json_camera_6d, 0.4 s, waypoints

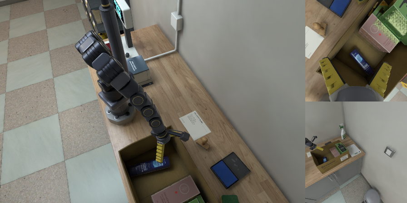R 63 182 731, 33 72 61, -53 67 -52, 88. Camera 1817, -5 -56 -83
{"arm": {"position": [0.063, 0.182, 0.731], "rotation": [0.784, 0.149, -0.602, -0.526, 0.674, -0.518], "gripper": 0.088}}

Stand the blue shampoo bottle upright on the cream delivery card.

{"arm": {"position": [0.035, 0.226, 0.758], "rotation": [0.894, -0.126, -0.430, -0.190, 0.762, -0.618], "gripper": 0.076}}
